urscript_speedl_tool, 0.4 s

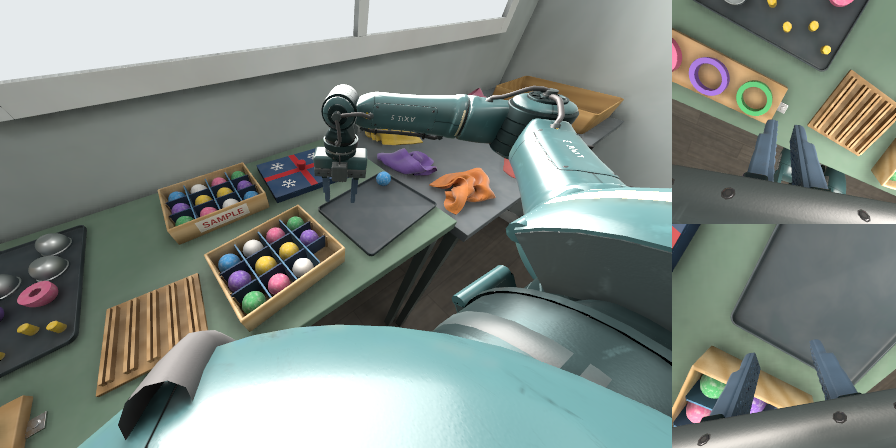R 11 368 425, 1 100 -1, 100 -1 -8, 52. L -498 232 31, 0 100 0, 66 0 75, 15. Base. Head -29 48. Camera 456, 0 74 67, 100 0 0

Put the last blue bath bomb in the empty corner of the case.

speedl(in_tool([0.213, 0.156, 0.011, 0.00, 0.00, 0.00]), a=5) # right
rq_move(135) # right
speedl(in_tool([0.000, 0.000, 0.000, 0.00, 0.00, 0.00]), a=5) # left
rq_move(221) # left
set_base([0.000, 0.000, 0.000])
set_head([0.00, 0.00])
